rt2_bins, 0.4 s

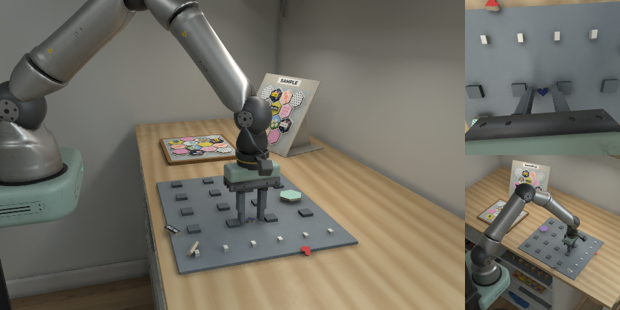R 512 -248 842, 0 0 -100, -100 -3 0, 34. Camera 264 -940 1230, 27 91 -32, 96 -29 0

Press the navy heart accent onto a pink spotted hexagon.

0 128 128 128 128 128 128 202
